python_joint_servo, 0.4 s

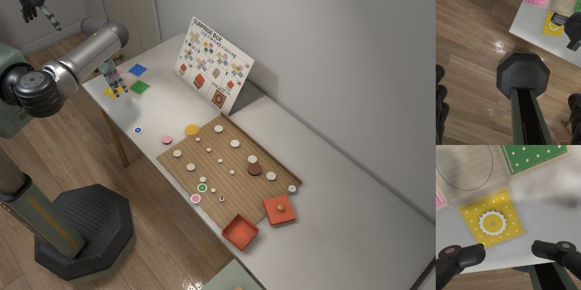R joints 87 3 -114 77 -69 2 -83, 525 -5 71, -1 -5 -100, -39 -92 5, 44, tips 0 -31 128, 23 97 134, 0 30 130, -23 96 135. L joints 132 39 -108 118 -84 32 -104, 449 186 396, 0 0 -100, 0 -100 0, 126, tips 0 76 145, 23 -74 147, 0 -74 147, -23 -74 147. Torso joints 808. Base. Camera -297 -1006 1252, 51 26 -82, 47 -88 1
right.servo_j([1.524, 0.059, -1.982, 1.342, -1.209, 0.039, -1.444])
right.gripper.move(0.044)
right.move_thumb(0.000, -0.031, 0.128)
right.move_index(0.023, 0.097, 0.134)
right.move_middle(0.000, 0.030, 0.130)
right.move_ring(-0.023, 0.096, 0.135)
left.servo_j([2.295, 0.683, -1.886, 2.059, -1.458, 0.560, -1.823])
left.gripper.move(0.126)
left.move_thumb(0.000, 0.076, 0.145)
left.move_index(0.023, -0.074, 0.147)
left.move_middle(0.000, -0.074, 0.147)
left.move_ring(-0.023, -0.074, 0.147)
torso.move(0.808)
base.move(0.000, 0.000, 0.000)

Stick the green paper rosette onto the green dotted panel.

right.servo_j([1.558, 0.425, -1.957, 1.739, -1.225, -0.072, -1.153])
right.move_thumb(0.000, -0.032, 0.129)
right.move_index(0.023, 0.102, 0.130)
right.move_middle(0.000, 0.030, 0.131)
right.move_ring(-0.023, 0.103, 0.128)
left.servo_j([2.297, 0.684, -1.886, 2.058, -1.460, 0.561, -1.825])
torso.move(0.807)
